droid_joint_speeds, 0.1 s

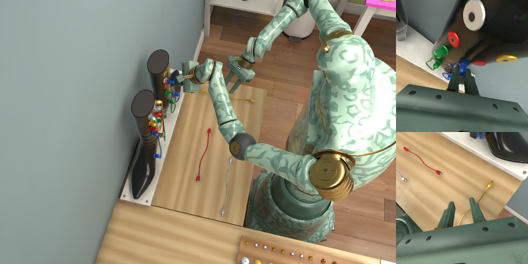R joints 74 73 -100 123 69 -38 20, 416 -241 101, 37 44 -82, 76 -65 0, 34. L joints 64 -17 -54 61 32 -91 111, 619 -135 215, 69 -14 -71, 26 -87 42, 12. Torso joints 341. Base. Camera 348 730 1459, 9 -47 -88, -97 -23 2

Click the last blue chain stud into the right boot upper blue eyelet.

[0.00, 0.01, 0.00, 0.01, -0.02, 0.00, 0.02, 0.69, 0.01, 0.02, 0.01, 0.01, 0.01, 0.01, -0.02, 1.00, 0.000, 0.000, 0.000, 0.00]
